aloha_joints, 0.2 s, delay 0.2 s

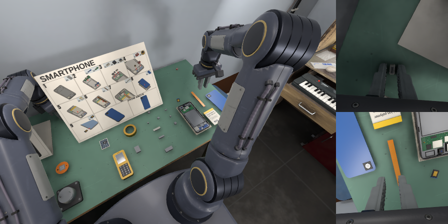R joints 13 18 -18 92 -13 61 -16, 415 -444 102, 0 1 -100, 14 99 1, 19. L joints -10 65 -24 46 4 73 111, 653 200 14, -3 -3 -100, -92 -39 4, 16. Torso joints 454. Base. Camera 36 -37 638, 50 -29 -82, -50 -87 0
[-0.177, 1.133, -0.426, 0.796, 0.064, 1.273, 1.941, 0.14, 0.223, 0.320, -0.317, 1.610, -0.229, 1.061, -0.283, 0.18, 0.454, 0.000, 0.000, 0.000]

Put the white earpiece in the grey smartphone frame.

[-0.174, 1.137, -0.424, 0.788, 0.065, 1.280, 1.940, 0.06, 0.223, 0.320, -0.317, 1.610, -0.229, 1.061, -0.282, 0.18, 0.454, 0.000, 0.000, 0.000]
